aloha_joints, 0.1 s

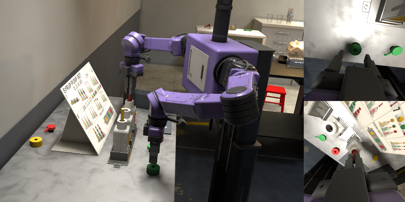R joints 81 47 105 127 -46 -126 85, 376 -120 206, 0 0 -100, 63 -78 0, 11. L joints 97 68 63 137 -77 -89 75, 340 215 77, 0 0 -100, -36 -93 0, 66. Torso joints 764. Base. Camera 666 1301 705, -25 -90 -35, -97 24 8
[1.689, 1.191, 1.107, 2.386, -1.348, -1.546, 1.303, 0.70, 1.410, 0.818, 1.840, 2.221, -0.795, -2.192, 1.480, 0.11, 0.764, 0.000, 0.000, 0.000]

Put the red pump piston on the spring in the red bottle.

[1.687, 1.190, 1.106, 2.385, -1.351, -1.544, 1.302, 0.70, 1.378, 0.817, 1.843, 2.223, -0.830, -2.186, 1.473, 0.00, 0.765, 0.000, 0.000, 0.000]
